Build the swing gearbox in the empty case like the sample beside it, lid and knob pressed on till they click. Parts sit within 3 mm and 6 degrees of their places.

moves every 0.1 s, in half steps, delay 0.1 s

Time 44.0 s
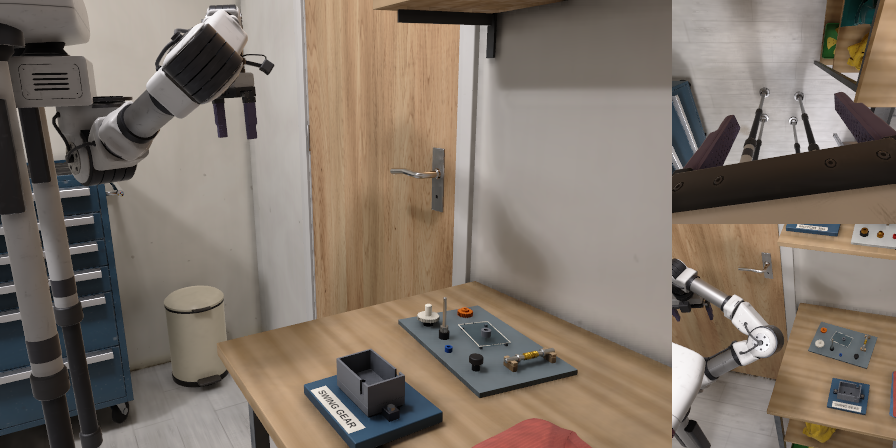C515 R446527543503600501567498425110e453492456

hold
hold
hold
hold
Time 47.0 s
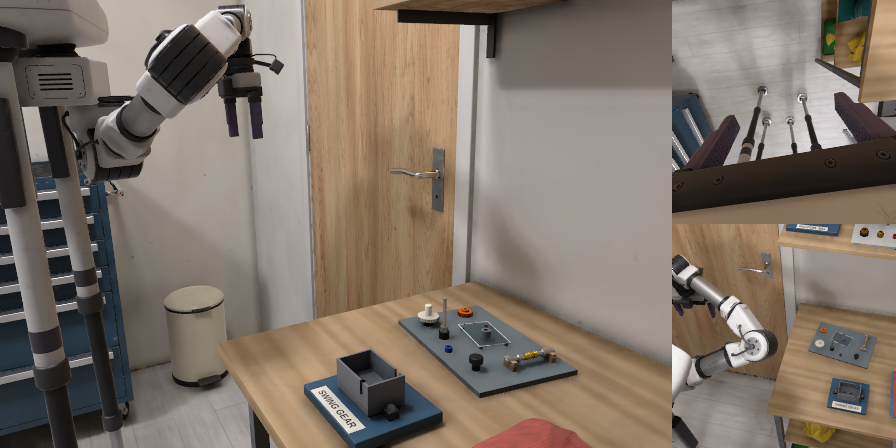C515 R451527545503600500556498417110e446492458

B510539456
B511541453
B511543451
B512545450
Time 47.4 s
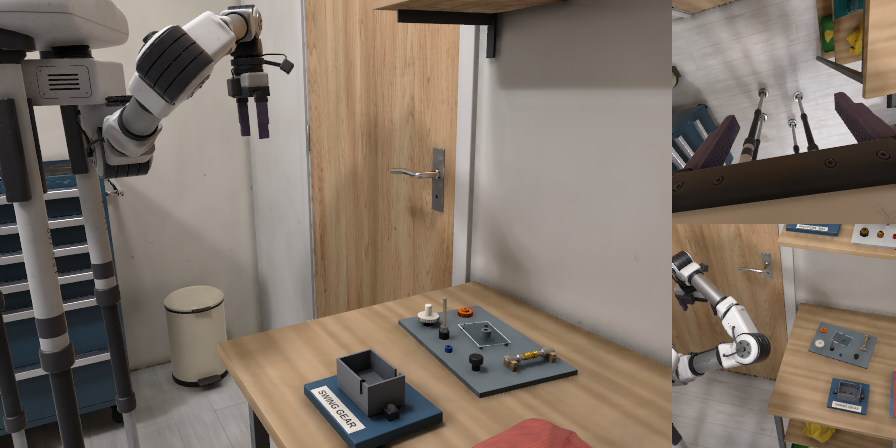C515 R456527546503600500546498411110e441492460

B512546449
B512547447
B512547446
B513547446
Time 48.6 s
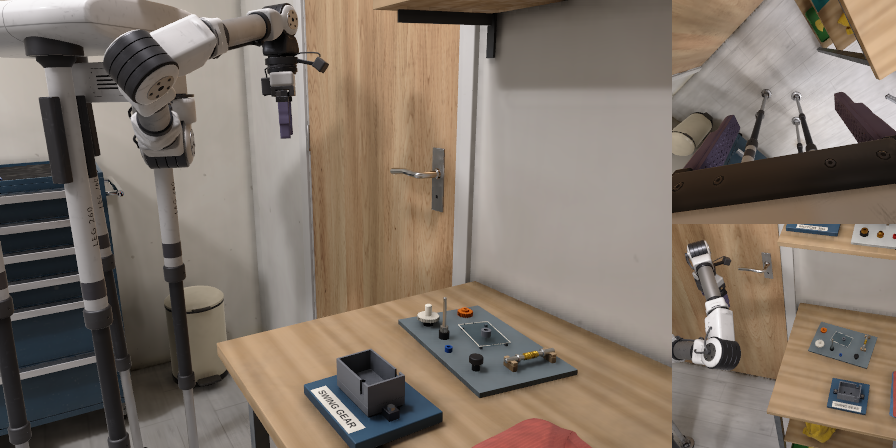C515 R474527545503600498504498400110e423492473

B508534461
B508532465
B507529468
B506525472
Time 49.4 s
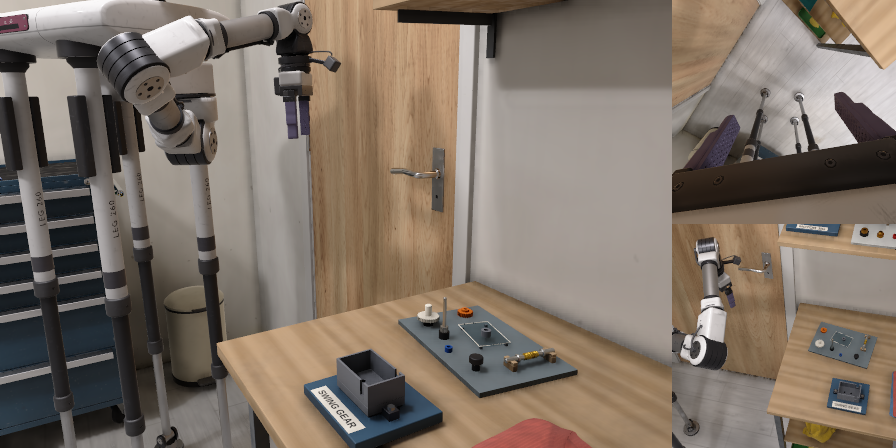C515 R481527542503600498485498401110e418492481

B502506493
hold
hold
hold
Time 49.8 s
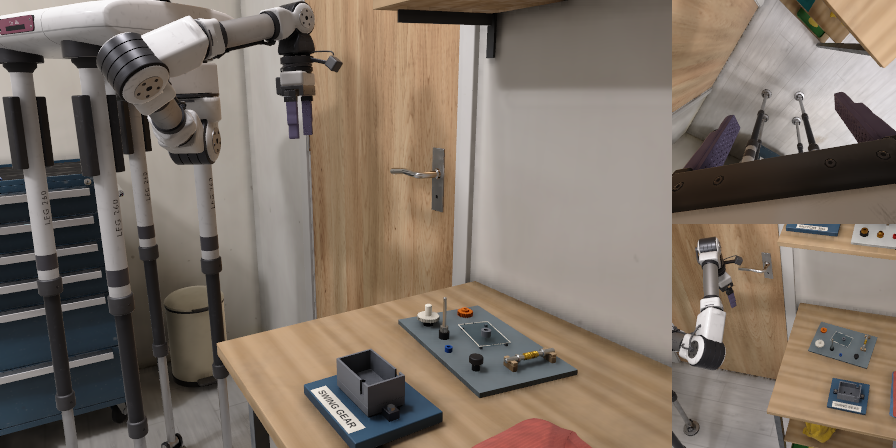C515 R482527541503600498483498401110e417492482

R501500499
R514506488500506494500
R529512475498512487500
R545518458495518482500
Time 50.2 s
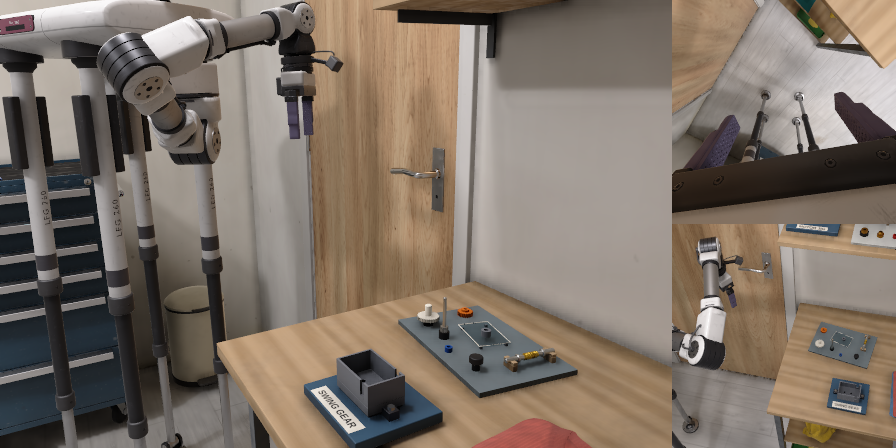C515 R483527541504600498482498402110e417493482

R556522446494522478500
R563526442492524473500
R565526440491526472500
R563526442489526473500
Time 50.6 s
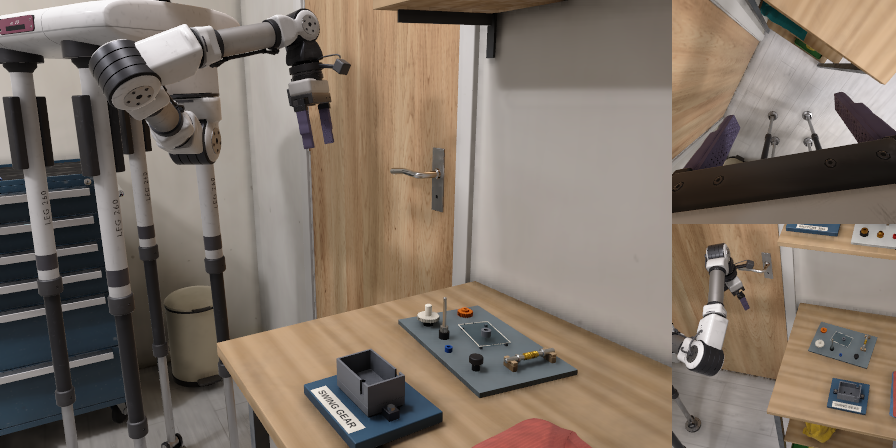C515 R493531531517598492467499405110e414495481

R563526442489526473500
R565526440487526474500e504508496
R565526440485526475500
R565526443485526475500e521512495
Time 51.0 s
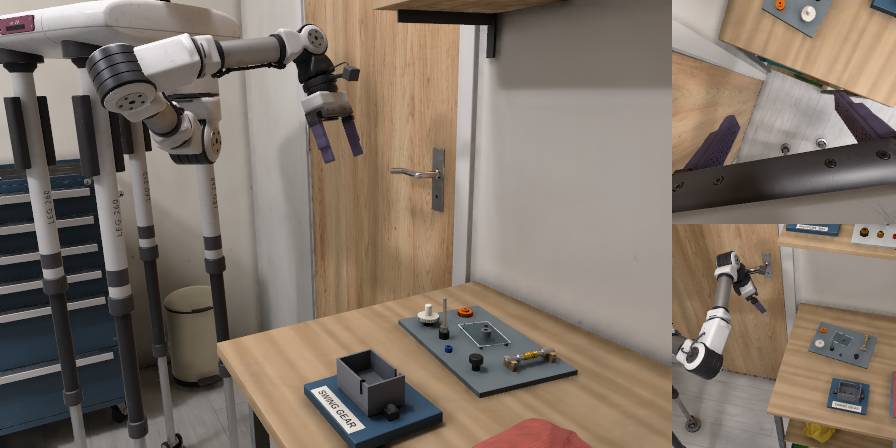C515 R506537519532593481450499413110e413496480

R563526442484526476500e534532488
R565526443482526478500e542532487
R565526443482526478500
R565524443480526478500
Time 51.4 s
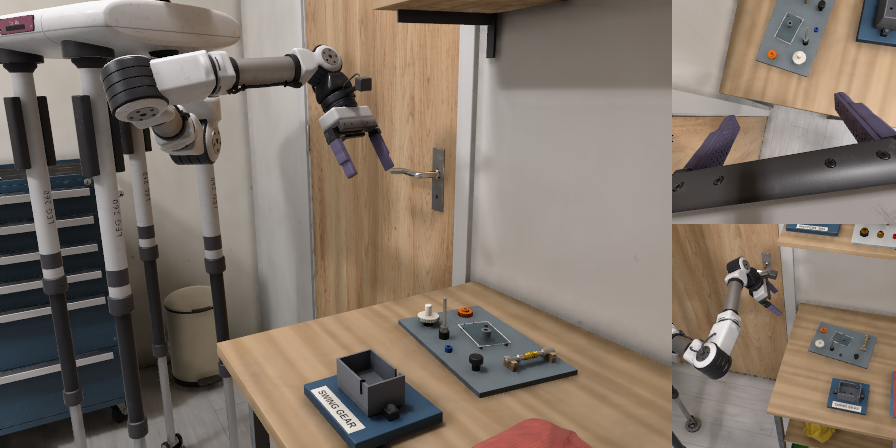C515 R519542507541584464435499424110e419501479

R563524442478524479500
R565526443480524481500
R561526447481524482500
R546530460484518488500
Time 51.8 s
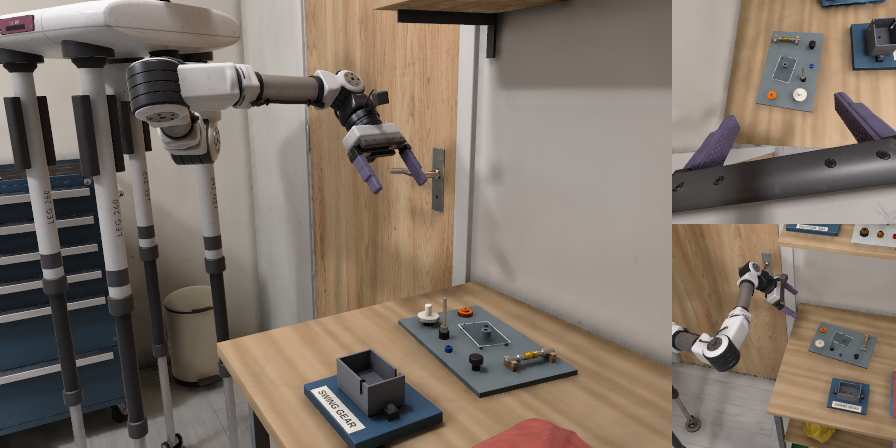C515 R532548496543572446422500437110e429502479

R528530477488512492500
R512522490
R504508496
hold
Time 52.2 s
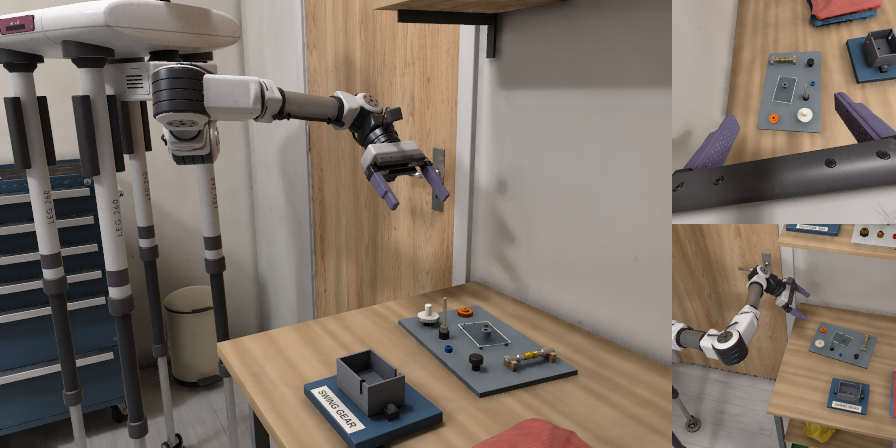C515 R539554490542565436417500445110e437504480

hold
R501518493500496500460
R504540482500492500460
R503566467500488500460
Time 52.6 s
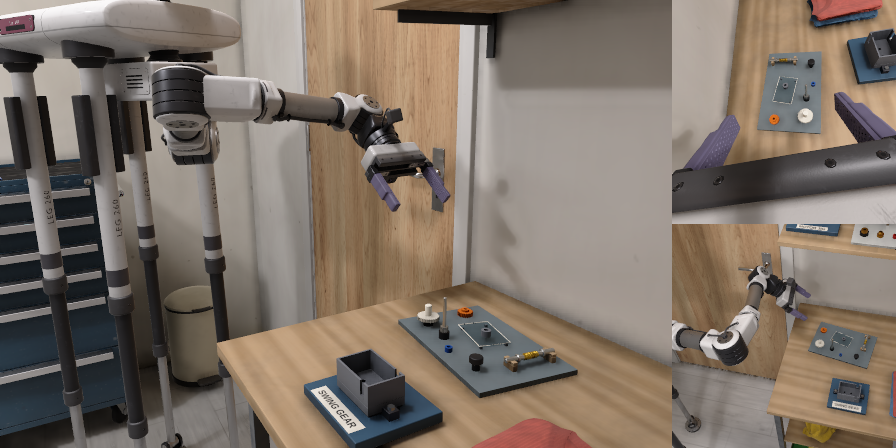C515 R539555489543564436417500444110e436505479

R505582460500484500500
R506590456501480499460
R506590456501480499460e464548485
R506588456500480500460e467546488
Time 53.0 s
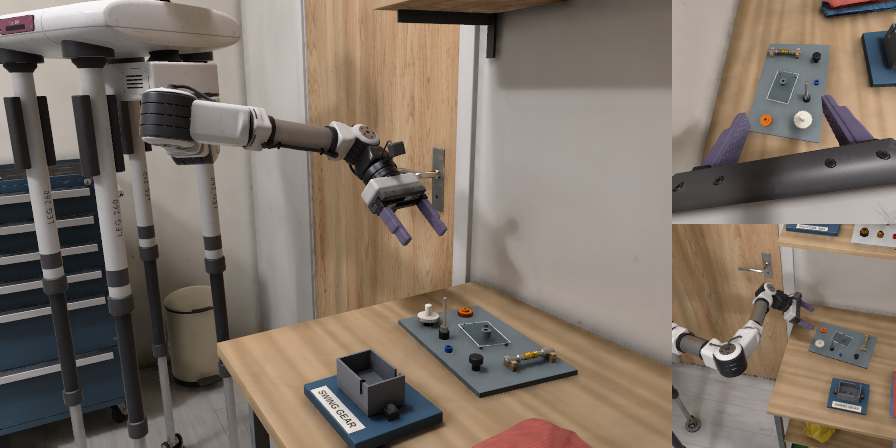C515 R540570482549564441423500436076e431514476

R505584460500482500463e473546491
R502570472500488500500e481538493
R501552484500494500500
R501528496
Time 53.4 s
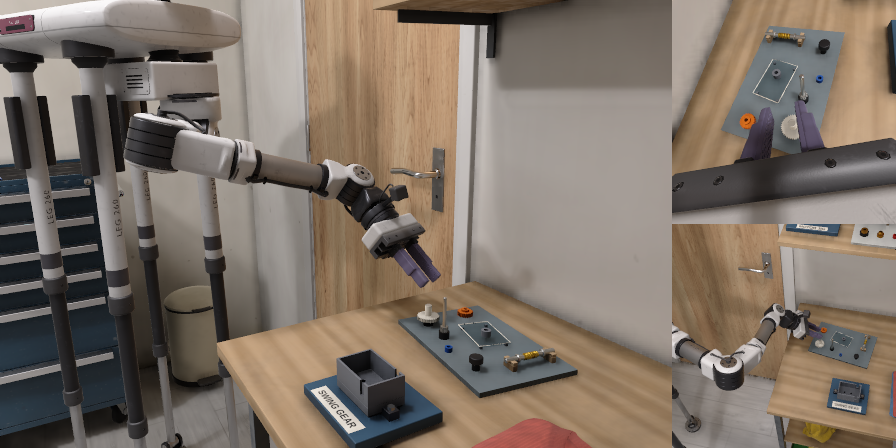C515 R541587474556564447431500427025e426523474

hold
hold
hold
hold
R501514499
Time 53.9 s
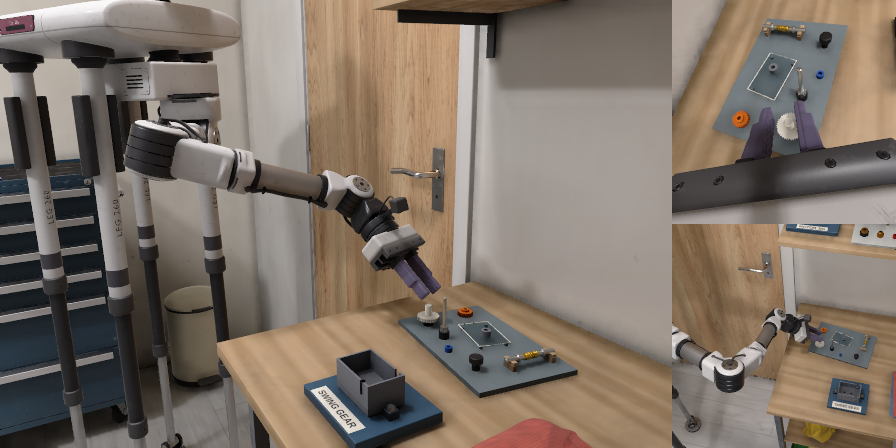C515 R541591473556564448432500427025e426525474

R501526499
R501532499
R500524500
R500514500
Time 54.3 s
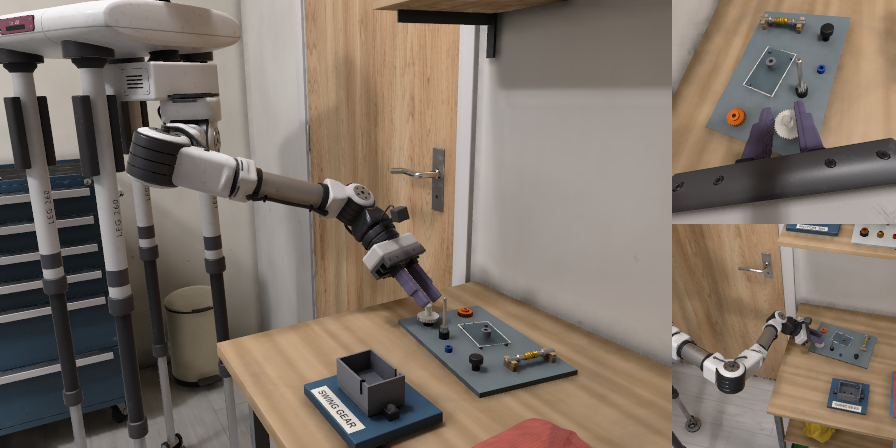C515 R542595473556564448432500427025e426528474

hold
hold
R500500500500500500482
hold
hold
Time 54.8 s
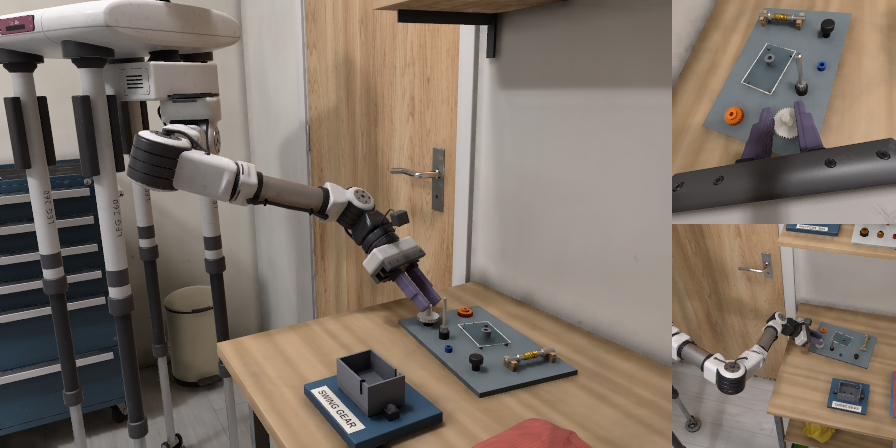C515 R542596473556564448432500427025e427530474

hold
hold
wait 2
R499492501
R499484501
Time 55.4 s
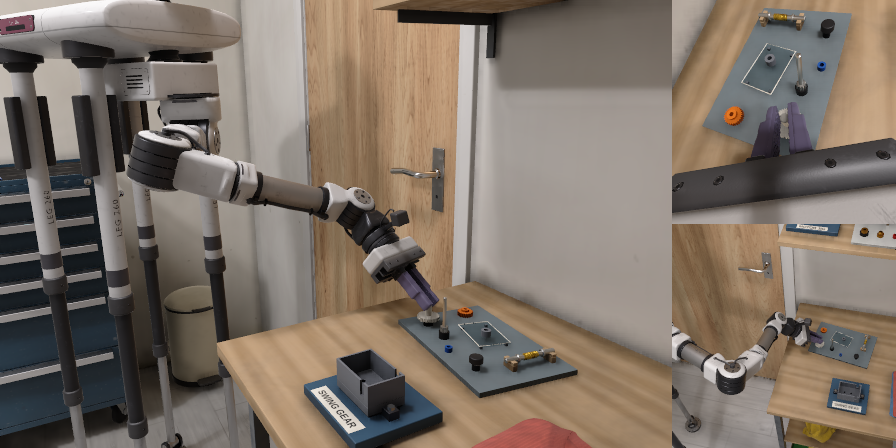C515 R542596473556564448432500427011e427530474

R500470500e497474500
R500462500
R500470500
hold
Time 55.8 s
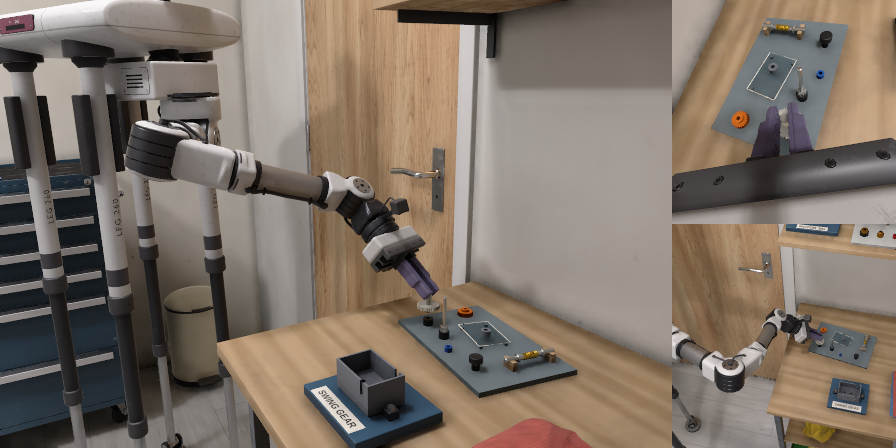C515 R542591473556564448432500427011e426526474

hold
hold
R488494481
R476488458500504500500
R463480432500506500500e449478499
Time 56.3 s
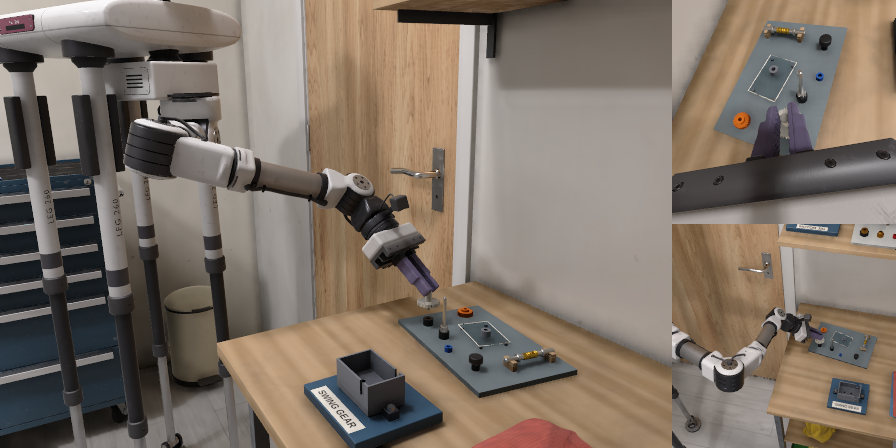C515 R541589472556564448432500427011e425524474

R454476418500508500500e442474500
R448472407500508500500e439470503
R446472405500508500500e445472506
R446472408500508500500e446474507
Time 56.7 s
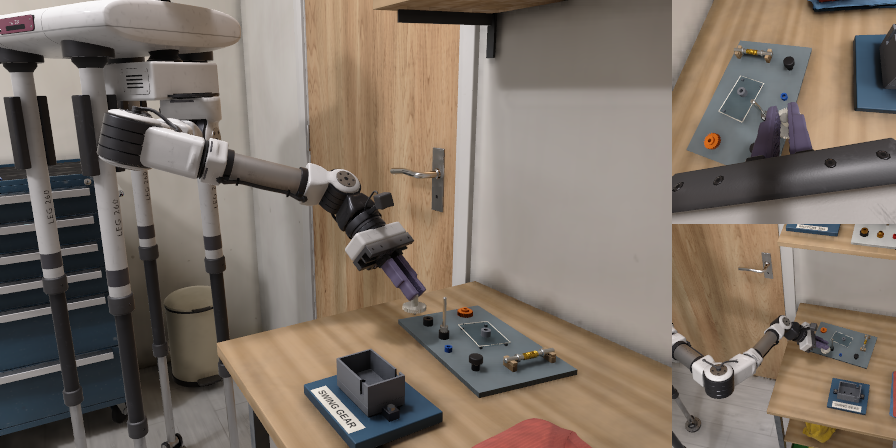C515 R532585456554564445429500430011e414520474

R446472408500510500500e451476508
R448470407500510500500e456478508
R446474405500508500500e463478510
R448472407499508499500e466478509
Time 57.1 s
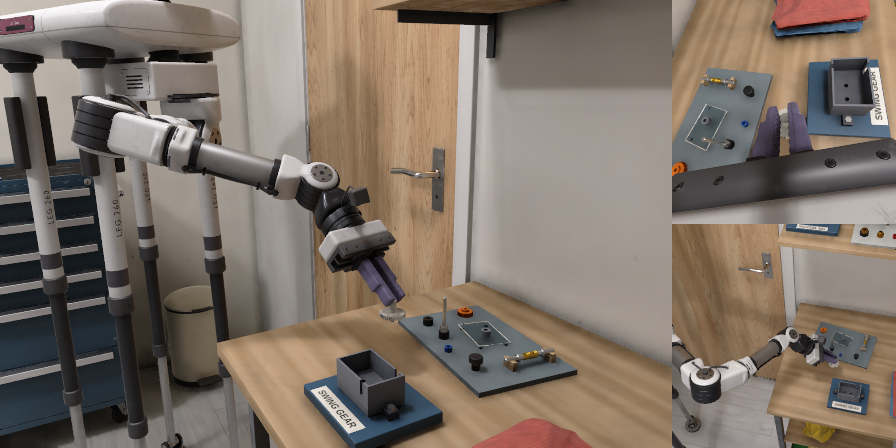C515 R523580440550564443425500434011e404515476

R449476414499508499500
R463490435500506500500
R475508457499504501500
R491512480
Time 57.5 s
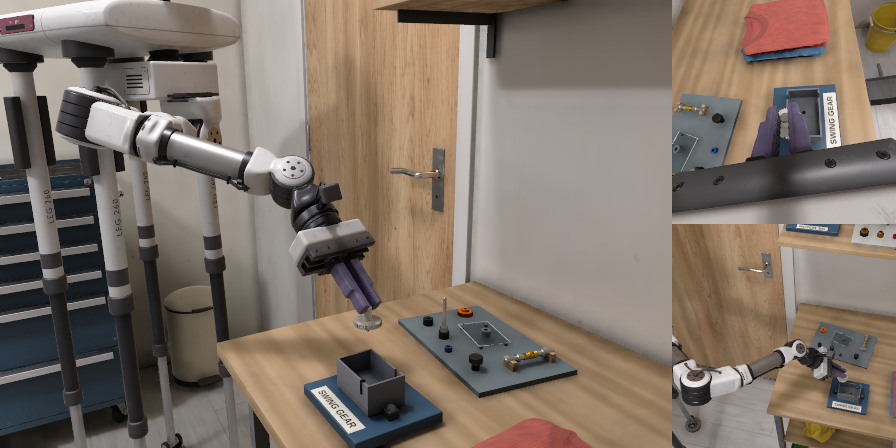C515 R512575420547564440421500438011e398512477

R497506494
hold
hold
R500500500
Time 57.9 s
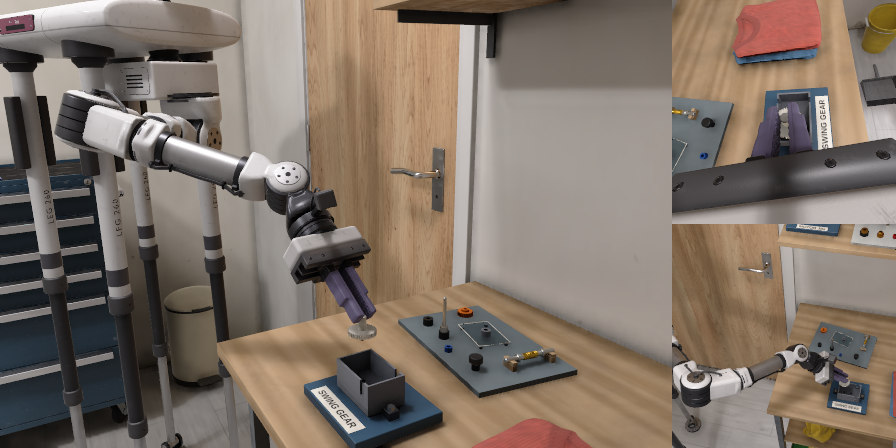C515 R510576418547564439421500439011e398513477

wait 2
R501512496
R501524493
R503530491
R501528490500498500500
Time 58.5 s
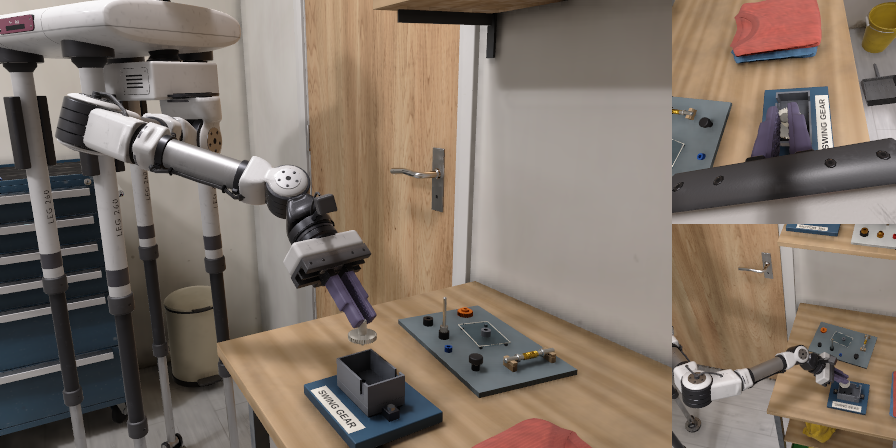C515 R511579417547564439421500439011e399515477

R500532494e503518497
R500536497e503520497
R500534500e503520497
R500530500
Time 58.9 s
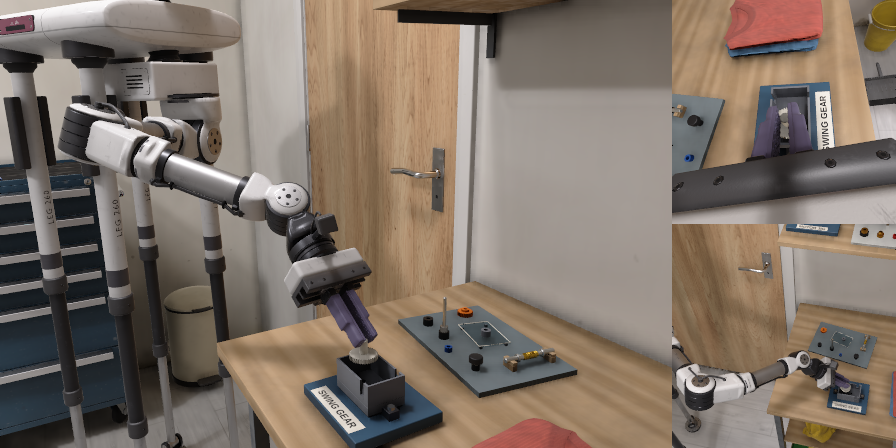C515 R511584416547564440421500438011e399519476

R500526500
R500522500
R501518501
R500514500
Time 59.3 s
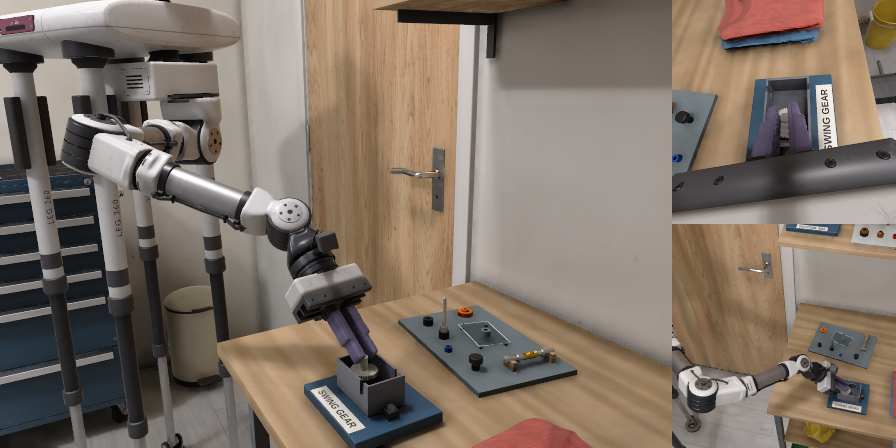C515 R511591416547564439421499438011e400523476

R500516500
R500516500503500500500
hold
hold
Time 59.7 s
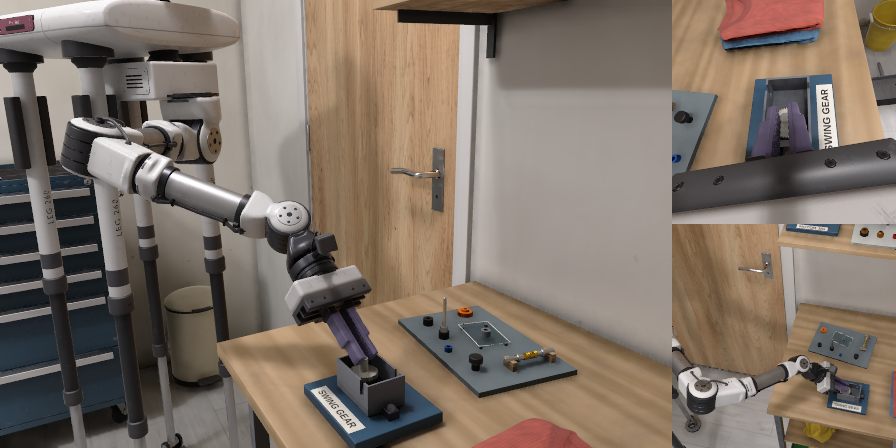C515 R511591416548563439421499438011e399524476

R500502500
R500490500
R501486501
hold
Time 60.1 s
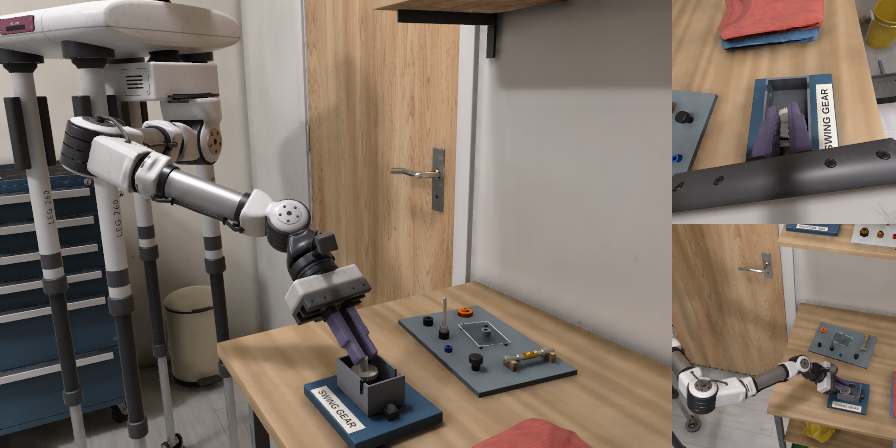C515 R511591416547564440421500438011e399523476

hold
hold
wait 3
R499502499
R497504500
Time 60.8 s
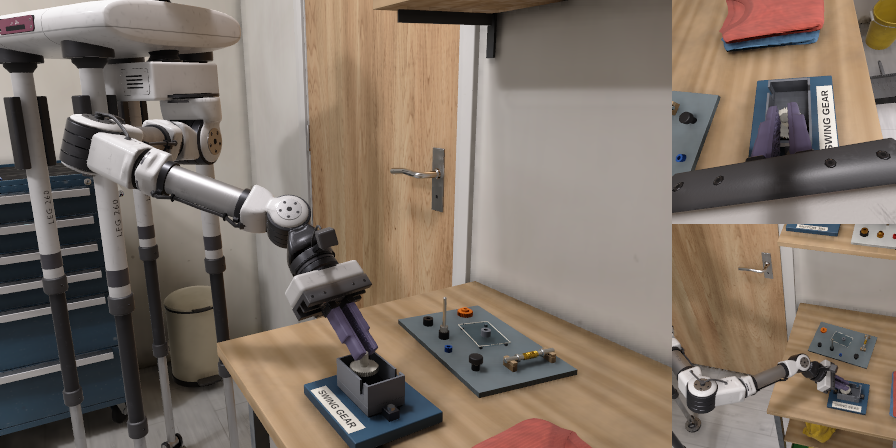C515 R511589416547564440421500438011e399522476

R499510501
R500516500e504506498
R500518500
R500516500
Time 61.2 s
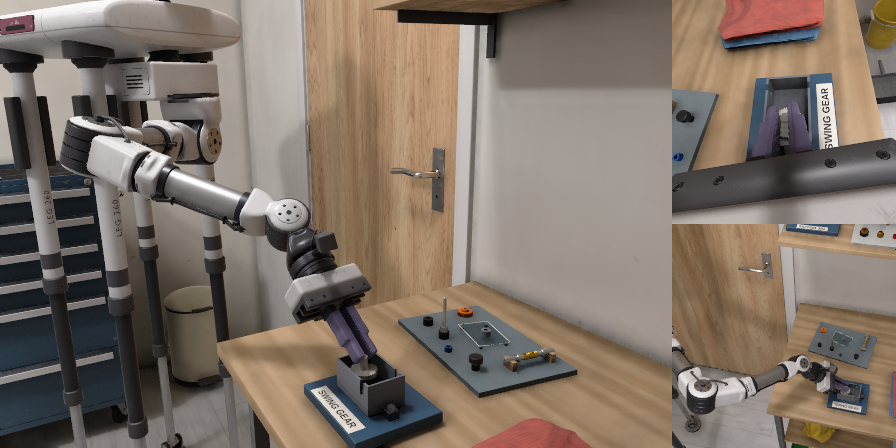C515 R511591416547564440421500438011e399524476

hold
hold
hold
R500500500500500500510
R500500500500500500508
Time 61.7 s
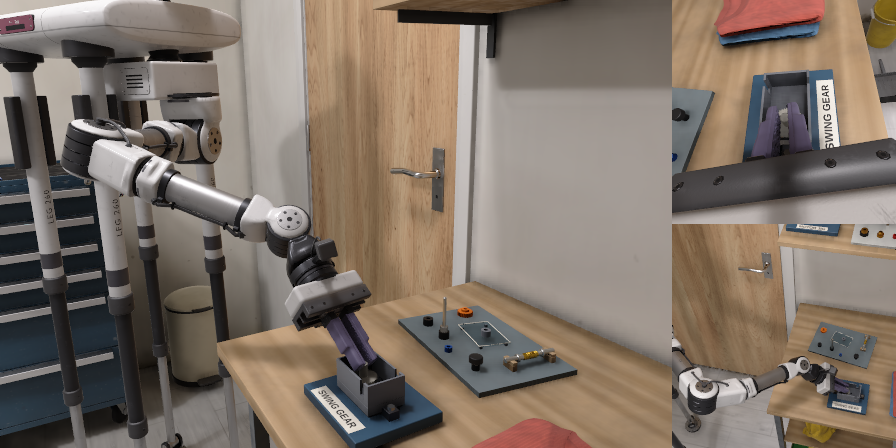C515 R511593416547564440421500438011e400525475

hold
hold
hold
hold
R500496500
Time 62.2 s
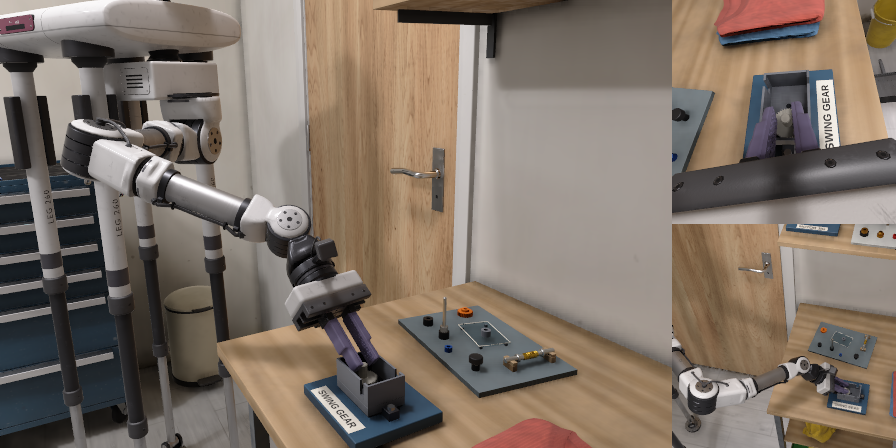C515 R511593416547564440421500438019e399525475

R501480501
R506460508
R525458532500496500500e510470501
R547470558500494500500e524480498
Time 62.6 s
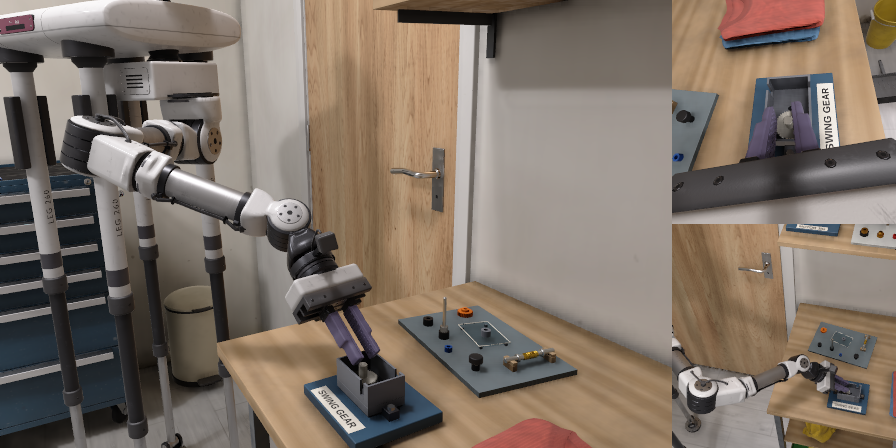C515 R511589417547564440421500438019e399522476

R564482577499492499500e535494495
R569486581499490499500e538498495
R567490583499490499500e544502495
R567490583499490499500e548500496
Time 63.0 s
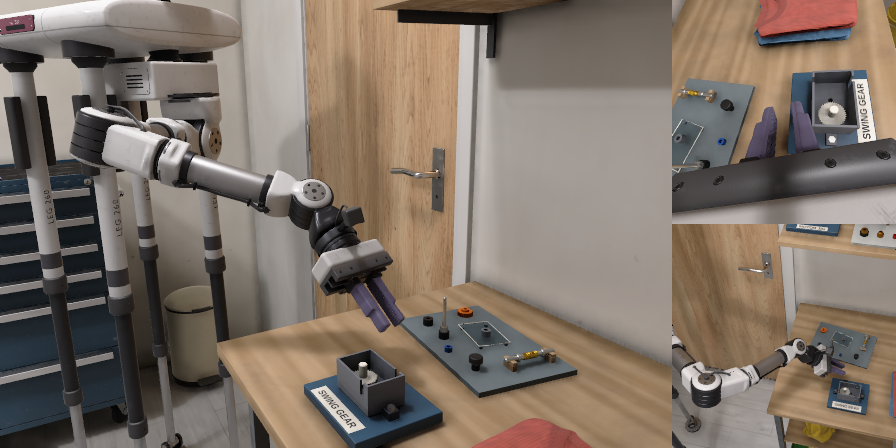C515 R522584430551563442425500434019e405520475

R569488584499490499500
R569488581499490499500
R567488580499490499500
R562492575499492499500e559500501
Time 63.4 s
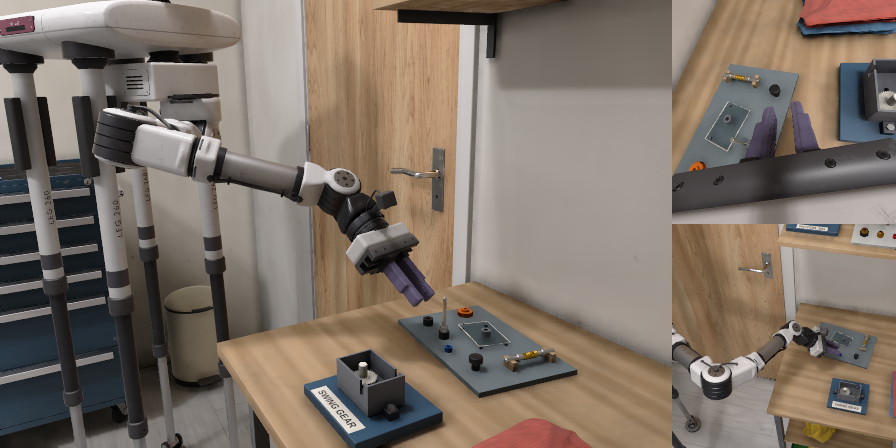C515 R534582445555562444429500430019e415520474

R545504557499494499500
R529516536500496500500
R513516515
R504506504
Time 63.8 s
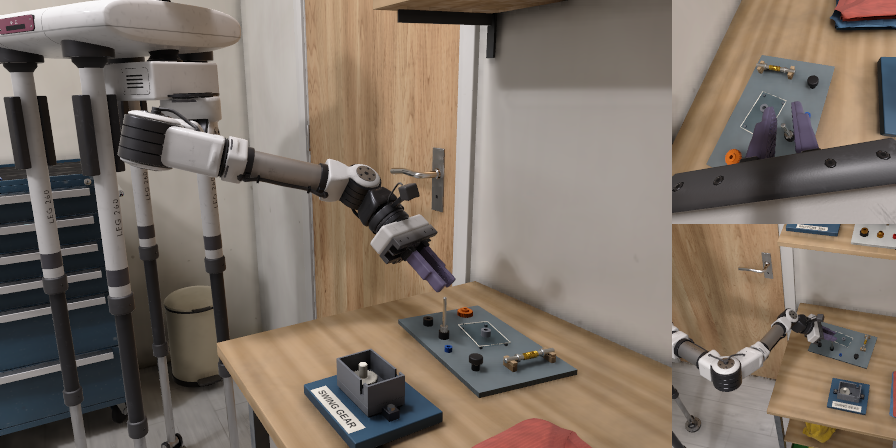C515 R546582459558561447433500426019e424522474

hold
hold
R500514500
R500528500
